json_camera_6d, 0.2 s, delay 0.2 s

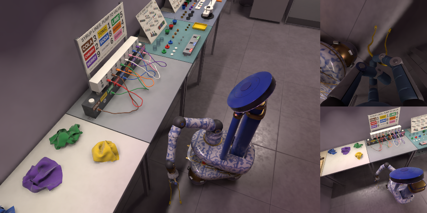R 125 612 1947, 21 70 68, -93 -7 35, 10, tips 0 28 100, 6 2 143, -5 2 142. Base. Camera 2169, -1 -67 -74
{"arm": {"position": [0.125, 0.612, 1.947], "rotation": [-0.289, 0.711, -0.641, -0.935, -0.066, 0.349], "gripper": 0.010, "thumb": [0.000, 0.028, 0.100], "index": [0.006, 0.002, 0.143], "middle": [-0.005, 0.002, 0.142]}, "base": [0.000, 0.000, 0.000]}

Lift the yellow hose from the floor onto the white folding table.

{"arm": {"position": [0.126, 0.568, 1.895], "rotation": [-0.289, 0.714, -0.638, -0.934, -0.062, 0.353], "gripper": 0.000, "thumb": [0.000, 0.029, 0.102], "index": [0.001, 0.001, 0.140], "middle": [0.000, 0.001, 0.139]}, "base": [0.000, 0.000, 0.000]}
